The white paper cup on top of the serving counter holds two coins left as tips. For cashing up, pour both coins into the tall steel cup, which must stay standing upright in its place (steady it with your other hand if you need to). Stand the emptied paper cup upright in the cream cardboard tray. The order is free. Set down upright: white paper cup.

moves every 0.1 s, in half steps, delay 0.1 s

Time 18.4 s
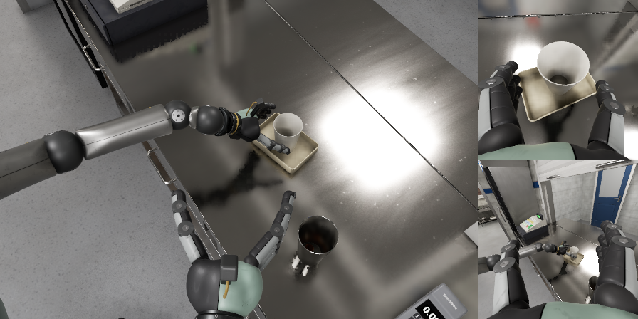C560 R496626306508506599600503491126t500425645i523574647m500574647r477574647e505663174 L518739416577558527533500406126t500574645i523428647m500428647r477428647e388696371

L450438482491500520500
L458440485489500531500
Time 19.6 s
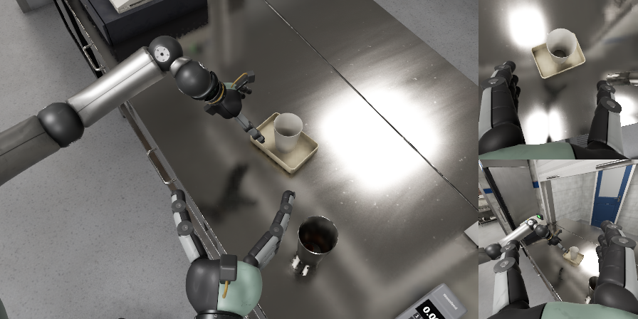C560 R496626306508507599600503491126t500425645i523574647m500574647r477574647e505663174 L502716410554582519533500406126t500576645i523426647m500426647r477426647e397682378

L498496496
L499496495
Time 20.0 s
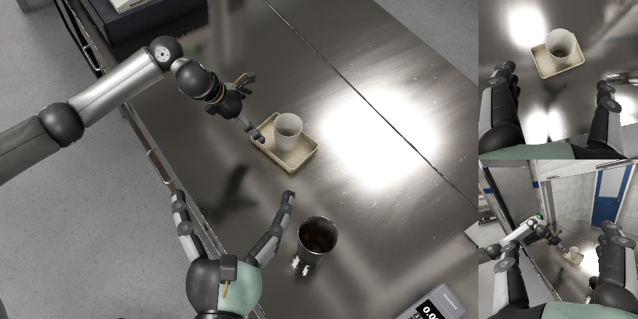C560 R495626306508506599600503491126t500425645i523574647m500574647r477574647e505663174 L503715410554582519533500406126t500576645i523426647m500426647r477426647e397682378

L498498499
hold
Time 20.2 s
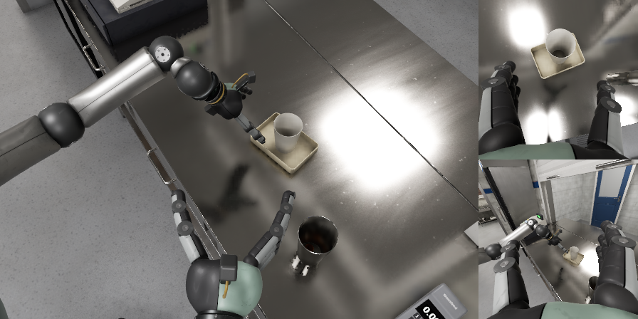C560 R495626306508507599600503491126t500425645i523574647m500574647r477574647e505663174 L503715410554582518533500406126t500576645i523426647m500426647r477426647e397682378

hold
hold
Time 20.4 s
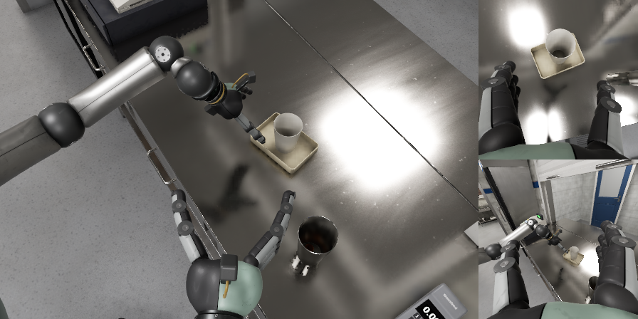C560 R495626306508507599600503491126t500425645i523574647m500574647r477574647e505663174 L503715410554582518533500406126t500576645i523426647m500426647r477426647e397682378

hold
hold
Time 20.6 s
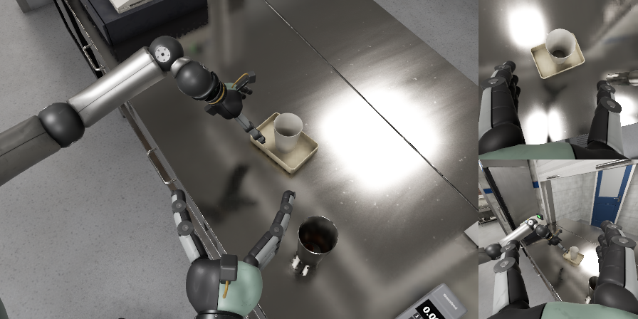C560 R495626306508506599600503491126t500425645i523574647m500574647r477574647e505663174 L503715410554582518533500406126t500576645i523426647m500426647r477426647e397682378

hold
hold
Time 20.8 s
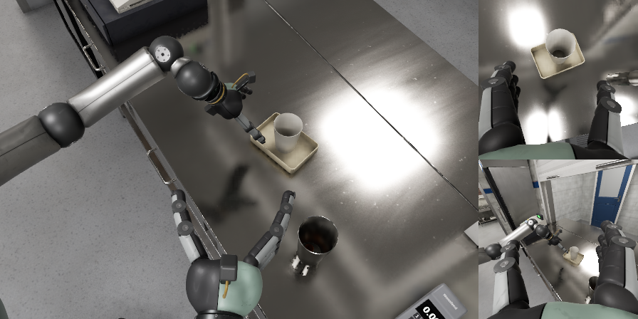C560 R495626306508506599600503491126t500425645i523574647m500574647r477574647e505663174 L503715410554582518533500406126t500576645i523426647m500426647r477426647e397682378

done
